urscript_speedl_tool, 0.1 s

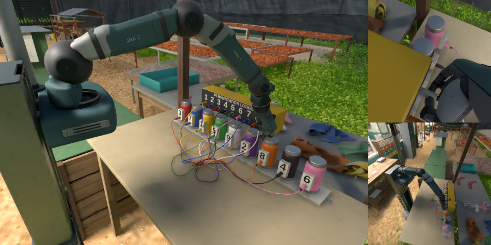R 336 471 842, -3 78 62, 48 55 -68, 0, tips 15 37 104, 19 58 107, 6 44 63. Base. Camera 1540, 0 46 89, 100 0 0

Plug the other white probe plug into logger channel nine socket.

speedl(in_tool([-0.009, -0.010, 0.012, -0.05, 0.12, 0.11]), a=5)
rq_move(254)
set_thumb([0.000, 0.000, 0.000])
set_index([0.000, 0.000, 0.000])
set_middle([0.000, 0.000, 0.000])
set_base([0.000, 0.000, 0.00])
